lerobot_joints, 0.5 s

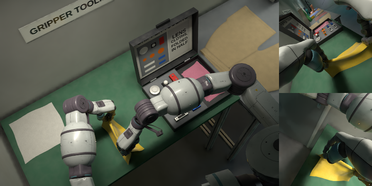R joints 135 -14 -86 86 104 -56 -9, 452 478 110, 0 -1 -100, -30 95 -1, 0, tips 23 59 149, 30 76 153, 7 60 152. L joints 124 84 -77 92 123 -84 -62, 636 541 107, 0 0 -100, -31 95 0, 0, tips 21 -47 152, 29 -65 155, 6 -60 153. Torso joints 284. Base. Camera -41 510 1490, 48 -10 -87, -27 -96 -4
{"right_j1.pos": 134.6, "right_j2.pos": -13.6, "right_j3.pos": -86.4, "right_j4.pos": 86.1, "right_j5.pos": 103.7, "right_j6.pos": -55.9, "right_j7.pos": -8.9, "right_grip.pos": 0, "right_thumb_x.pos": 23.3, "right_thumb_y.pos": 59.4, "right_thumb_z.pos": 148.8, "right_index_x.pos": 30.2, "right_index_y.pos": 75.8, "right_index_z.pos": 152.9, "right_middle_x.pos": 6.5, "right_middle_y.pos": 59.5, "right_middle_z.pos": 152.0, "left_j1.pos": 124.2, "left_j2.pos": 83.5, "left_j3.pos": -77.3, "left_j4.pos": 91.7, "left_j5.pos": 123.1, "left_j6.pos": -84.0, "left_j7.pos": -62.5, "left_grip.pos": 0, "left_thumb_x.pos": 20.8, "left_thumb_y.pos": -47.3, "left_thumb_z.pos": 152.4, "left_index_x.pos": 28.8, "left_index_y.pos": -64.9, "left_index_z.pos": 155.0, "left_middle_x.pos": 6.0, "left_middle_y.pos": -60.4, "left_middle_z.pos": 152.9, "t1.pos": 283.8, "forward.pos": 0.0, "left.pos": 0.0, "turn_left.pos": 0.0}

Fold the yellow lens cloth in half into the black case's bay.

{"right_j1.pos": 139.0, "right_j2.pos": -12.4, "right_j3.pos": -86.3, "right_j4.pos": 86.2, "right_j5.pos": 108.7, "right_j6.pos": -55.5, "right_j7.pos": -10.1, "right_grip.pos": 0, "right_thumb_x.pos": 24.3, "right_thumb_y.pos": 69.6, "right_thumb_z.pos": 144.2, "right_index_x.pos": 29.7, "right_index_y.pos": 67.1, "right_index_z.pos": 150.0, "right_middle_x.pos": 6.7, "right_middle_y.pos": 57.6, "right_middle_z.pos": 151.0, "left_j1.pos": 126.8, "left_j2.pos": 82.1, "left_j3.pos": -76.0, "left_j4.pos": 91.3, "left_j5.pos": 122.9, "left_j6.pos": -86.8, "left_j7.pos": -59.5, "left_grip.pos": 0, "left_thumb_x.pos": 23.7, "left_thumb_y.pos": -67.9, "left_thumb_z.pos": 145.0, "left_index_x.pos": 28.7, "left_index_y.pos": -47.7, "left_index_z.pos": 147.9, "left_middle_x.pos": 6.8, "left_middle_y.pos": -56.2, "left_middle_z.pos": 150.6, "t1.pos": 283.4, "forward.pos": -0.1, "left.pos": 0.0, "turn_left.pos": 0.0}
